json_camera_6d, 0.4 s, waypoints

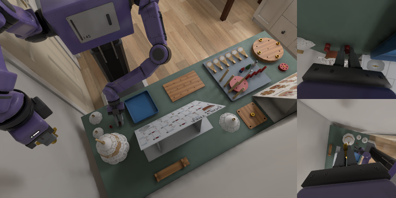R -245 90 395, -7 52 85, -77 -57 28, 10. L -170 143 985, 17 91 37, 98 -20 2, 16. Camera 973, -6 -39 -92
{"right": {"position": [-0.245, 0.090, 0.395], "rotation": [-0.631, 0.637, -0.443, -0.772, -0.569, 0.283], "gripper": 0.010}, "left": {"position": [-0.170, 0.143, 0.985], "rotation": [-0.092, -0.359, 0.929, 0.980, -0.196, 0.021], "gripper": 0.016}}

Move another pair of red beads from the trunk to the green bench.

{"right": {"position": [-0.245, 0.090, 0.395], "rotation": [-0.631, 0.637, -0.442, -0.772, -0.569, 0.283], "gripper": 0.000}, "left": {"position": [-0.170, 0.143, 0.985], "rotation": [-0.092, -0.360, 0.928, 0.980, -0.196, 0.021], "gripper": 0.036}}
